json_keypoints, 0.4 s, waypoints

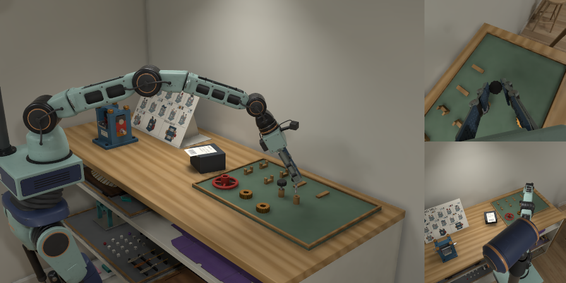R 661 -535 119, 36 -34 -87, -69 -72 0, 32. Base. Camera -519 -1542 830, 59 72 -36, 77 -63 -1
{"arm": {"points": [617.2, -494.1, 223.3, 678.7, -516.1, 119.3, 642.5, -554.0, 119.1]}, "base": [0.0, 0.0, 0.000]}

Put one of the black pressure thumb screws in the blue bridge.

{"arm": {"points": [604.1, -417.9, 272.7, 660.9, -436.5, 166.4, 634.1, -470.7, 167.0]}, "base": [0.0, 0.2, 0.000]}
